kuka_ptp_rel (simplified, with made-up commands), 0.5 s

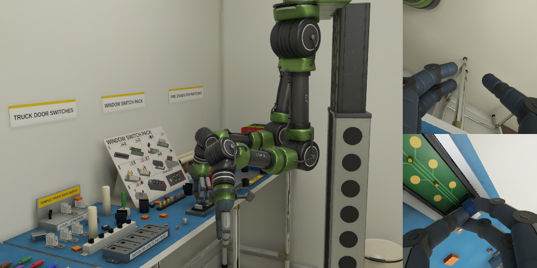R joints -40 4 94 -16 -88 -89, 411 91 37, -13 43 -89, -64 66 41, 0, tips 0 -9 144, 12 12 146, -12 -4 141. L joints 48 -11 115 -32 -80 -127, 271 521 73, 0 0 -100, -22 98 0, 29, tips 0 24 145, 12 -23 146, -12 -23 146. Torso joints 668. Base. Camera 125 1670 545, 17 -97 -16, -98 -17 -1

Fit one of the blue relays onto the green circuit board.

R: PTP_REL {A1 0.14, A2 -0.08, A3 -0.81, A4 0.02, A5 0.89, A6 0.10}
R: SET_thumb({thumb_x 0.0, thumb_y 4.8, thumb_z -5.4})
R: SET_index({index_x 0.0, index_y 5.8, index_z 6.0})
L: PTP_REL {A1 -0.03, A2 0.03, A3 0.00, A4 -0.02, A5 -0.05, A6 0.00}
